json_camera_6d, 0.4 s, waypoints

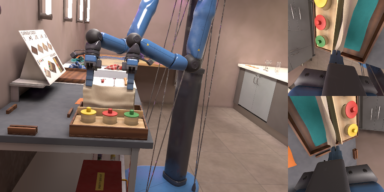R -250 -55 1138, -7 99 -12, 9 -11 -99, 2. L -64 -40 1152, -7 99 -12, -9 11 99, 2. Base. Camera 1286, 10 -96 -26
{"right": {"position": [-0.250, -0.055, 1.138], "rotation": [0.994, 0.082, 0.078, 0.087, -0.114, -0.990], "gripper": 0.002}, "left": {"position": [-0.064, -0.040, 1.152], "rotation": [-0.993, -0.085, -0.080, -0.089, 0.114, 0.989], "gripper": 0.002}, "base": [0.000, 0.000, 0.000]}

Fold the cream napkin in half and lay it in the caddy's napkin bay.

{"right": {"position": [-0.242, -0.030, 1.109], "rotation": [0.990, 0.072, 0.125, 0.132, -0.113, -0.985], "gripper": 0.003}, "left": {"position": [-0.057, -0.017, 1.132], "rotation": [-0.990, -0.071, -0.126, -0.133, 0.110, 0.985], "gripper": 0.003}, "base": [0.000, 0.000, 0.000]}
